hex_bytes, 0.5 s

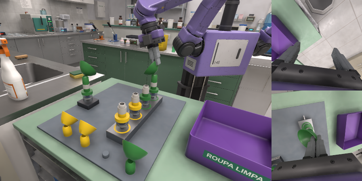R 93 158 603, 28 95 -15, 82 -31 -48, 6. L 594 90 515, 0 100 0, 98 0 20, 94. Base. Camera 371, 2 44 90, 100 -4 0

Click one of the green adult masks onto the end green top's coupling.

7FA7FE8007F580B7FFB887FD7FE806800800800000800800800
